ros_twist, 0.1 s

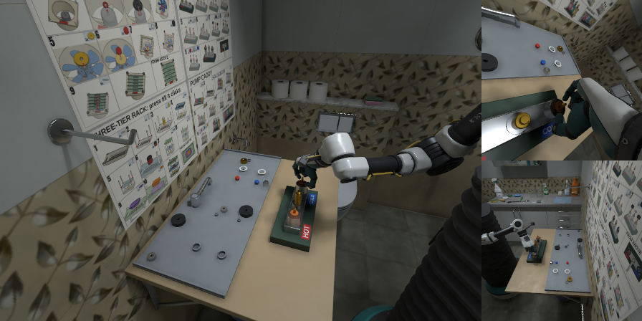R 360 -444 93, 0 0 -100, 25 -97 0, 17, tips 17 24 107, 17 69 108, 7 44 72, -10 40 64, -22 40 57. Base. Camera 680 184 638, -13 -83 -55, -98 18 -3

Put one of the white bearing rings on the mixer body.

twist: {linear: {x: 0.000, y: 0.001, z: 0.071}, angular: {x: 0.00, y: 0.00, z: 0.00}}
gripper: {position: 0.017}
thumb: {thumb_x: 0.000, thumb_y: 0.000, thumb_z: 0.000}
index: {index_x: 0.000, index_y: 0.000, index_z: 0.000}
middle: {middle_x: 0.000, middle_y: 0.000, middle_z: 0.000}
ring: {ring_x: 0.001, ring_y: -0.001, ring_z: 0.015}
little: {little_x: -0.001, little_y: 0.000, little_z: 0.012}
cmd_vel: {linear: {x: 0.000, y: 0.000}, angular: {z: 0.00}}
